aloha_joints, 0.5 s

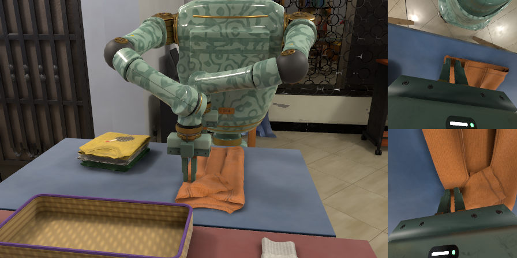R joints 89 17 -106 78 -120 82 -140, 523 -80 18, 0 0 -100, 1 100 0, 10. L joints 84 -5 -110 104 -136 92 -93, 281 -78 17, -1 1 -100, 1 100 1, 11. Torso joints 292. Base. Camera 1334 49 437, -94 -13 -32, -14 99 0
[1.471, -0.095, -1.916, 1.817, -2.375, 1.599, -1.629, 0.10, 1.556, 0.302, -1.851, 1.370, -2.089, 1.438, -2.436, 0.09, 0.292, 0.000, 0.000, 0.000]

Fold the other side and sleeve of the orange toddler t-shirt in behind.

[1.518, -0.090, -1.883, 1.858, -2.342, 1.628, -1.626, 0.10, 1.607, 0.318, -1.844, 1.414, -2.070, 1.477, -2.437, 0.09, 0.292, 0.000, 0.000, 0.000]
